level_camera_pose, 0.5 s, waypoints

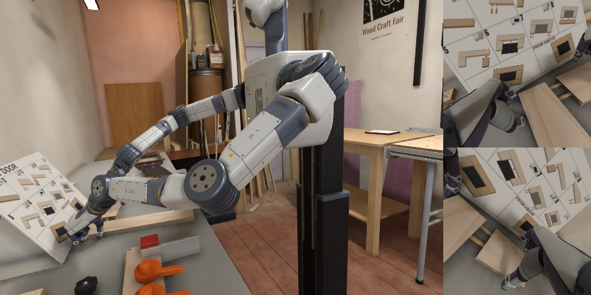R -479 346 832, -8 98 17, -98 -4 -22, 65, tips 14 -9 124, 15 99 126, 6 44 74, -10 40 66, -21 39 60. L -442 371 642, -8 94 33, 98 0 21, 18, tips 15 -24 124, 15 -70 125, 7 -43 74, -10 -40 66, -22 -39 60. Base. Camera 386, -1 18 98, 100 8 0
R380587458492598517402496478065t500500500i500500500m500500500r500500500l500500500 L390593410492594533598500521018t500500500i500500500m500500500r500500500l500500500 B500500500

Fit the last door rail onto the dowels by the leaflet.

R380583458492598517402496478065i500503499r500500499 L390593410492594533598501521018t501500500i500501500l501500500
